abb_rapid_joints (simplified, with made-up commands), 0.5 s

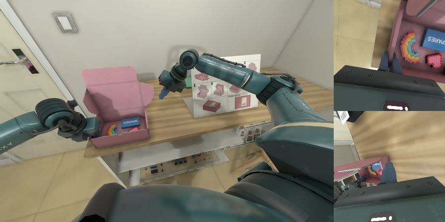R joints 78 57 -69 102 91 -71 58, 523 -202 936, 32 42 -85, -18 -85 -49, 0. L joints 75 39 -79 109 -117 84 -123, 491 124 848, 33 -7 -94, -20 -98 0, 9. Torso joints 308. Base. Head -25 42. Camera 104 -35 1242, 67 -31 -67, -42 -91 0
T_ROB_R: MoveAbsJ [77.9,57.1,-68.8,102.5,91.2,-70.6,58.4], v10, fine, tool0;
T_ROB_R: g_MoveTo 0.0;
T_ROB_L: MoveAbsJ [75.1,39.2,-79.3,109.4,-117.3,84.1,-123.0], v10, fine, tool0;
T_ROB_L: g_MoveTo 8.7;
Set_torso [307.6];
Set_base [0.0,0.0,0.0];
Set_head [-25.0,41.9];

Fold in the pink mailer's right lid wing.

T_ROB_R: MoveAbsJ [72.6,54.2,-66.0,96.3,96.1,-56.1,54.2], v150, fine, tool0;
T_ROB_R: g_MoveTo 1.5;
T_ROB_L: MoveAbsJ [75.1,39.2,-79.3,109.5,-117.3,84.1,-123.0], v10, fine, tool0;
T_ROB_L: g_MoveTo 0.0;
Set_base [0.0,0.1,0.0];
